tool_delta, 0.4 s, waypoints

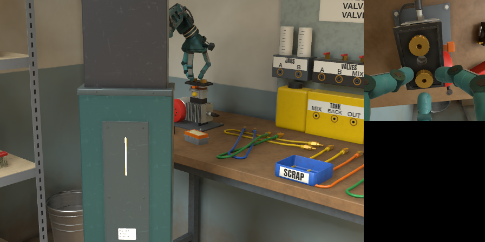R 50 311 1973, 0 100 0, -98 0 -21, 32, tips 0 -24 152, 21 12 153, -21 12 152. Base. Camera 505, 0 24 97, 100 -1 0

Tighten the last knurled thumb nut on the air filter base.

R501499500500500418472t500506499i493496497m507496498 B500500500
